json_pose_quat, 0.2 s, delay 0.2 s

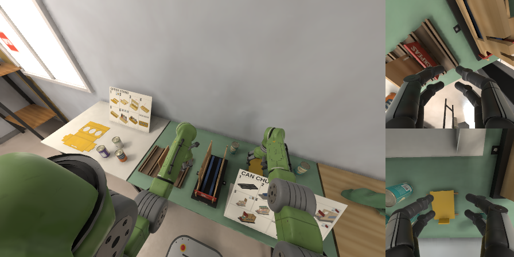R 636 -167 128, 0 0 -100, -1 100 0, 62, tips 18 -39 147, 18 39 147, -18 39 147, -18 -39 147. L 443 224 183, -9 8 -99, -58 -82 -1, 21, tips 19 18 147, 18 -18 146, -18 -19 146, -18 19 147. Base. Camera 109 30 874, 64 26 -73, 37 -93 0
{"right": {"position": [0.636, -0.167, 0.128], "rotation": [0.002, 0.005, -1.000, 0.002], "gripper": 0.062, "thumb": [0.018, -0.039, 0.147], "index": [0.018, 0.039, 0.147], "middle": [-0.018, 0.039, 0.147], "ring": [-0.018, -0.039, 0.147]}, "left": {"position": [0.443, 0.224, 0.183], "rotation": [0.024, -0.952, 0.301, 0.056], "gripper": 0.021, "thumb": [0.019, 0.018, 0.147], "index": [0.018, -0.018, 0.146], "middle": [-0.018, -0.019, 0.146], "ring": [-0.018, 0.019, 0.147]}, "base": [0.000, 0.000, 0.000]}

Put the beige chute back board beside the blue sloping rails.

{"right": {"position": [0.636, -0.166, 0.128], "rotation": [0.002, 0.005, -1.000, 0.003]}, "left": {"position": [0.468, 0.301, 0.204], "rotation": [0.016, -0.988, 0.150, 0.031], "index": [0.018, -0.018, 0.147]}}
